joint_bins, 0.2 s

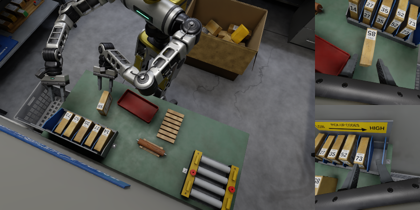R joints 62 34 -62 82 -116 49 1, 626 -102 163, 56 47 -68, 64 -77 1, 41. L joints 80 5 -101 103 -133 105 126, 427 6 126, 55 29 -79, 46 -89 0, 46. Torso joints 440. Base. Camera 608 490 987, -32 -23 -92, -66 75 4

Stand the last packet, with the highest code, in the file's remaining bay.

129 128 128 128 128 129 128 95 132 128 121 125 131 120 131 107 127 128 128 128
